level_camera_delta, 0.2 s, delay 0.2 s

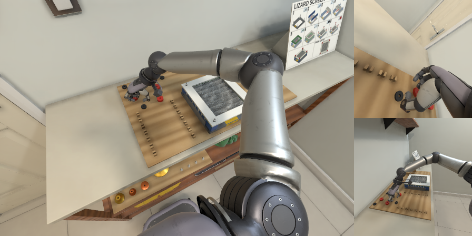R -156 478 410, -1 100 0, -100 -1 0, 18, tips 14 18 90, 14 61 91, 5 36 62, -8 34 56. Base. Head -27 56. Camera 1416, 0 83 56, 100 0 0

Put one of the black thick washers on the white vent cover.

R508510509500477500503t500499500i500501500m500500500r500500501 B500500500
